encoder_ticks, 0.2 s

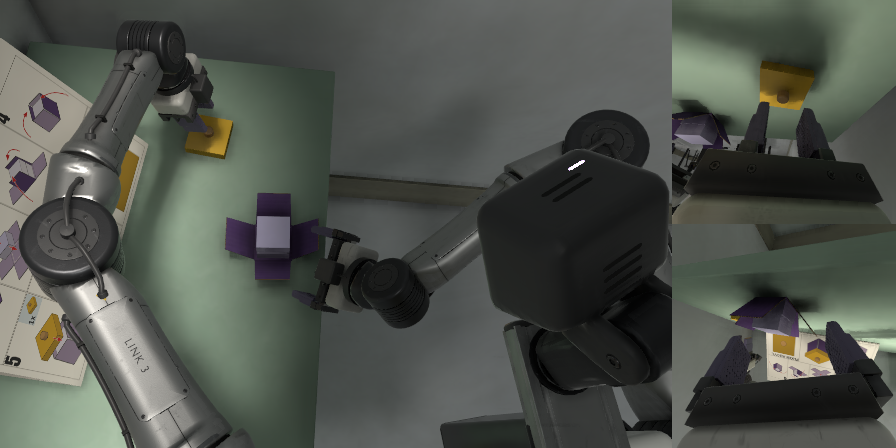R joints 90 9 -111 125 -151 66 -116, 382 115 859, 51 51 -69, -86 40 -32, 94. L joints 88 32 -100 55 110 -80 -89, 669 271 860, -8 -24 -97, 95 -32 0, 36. Torso joints 235. Base. Camera 143 210 1740, 32 -15 -94, -16 -98 10
3068,2145,787,3470,326,2802,729,94,3053,2412,913,2670,3301,1139,1035,36,235,0,0,2048

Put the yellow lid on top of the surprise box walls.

3069,2145,787,3470,326,2802,729,94,3019,2404,917,2670,3286,1167,1039,36,235,0,0,2048
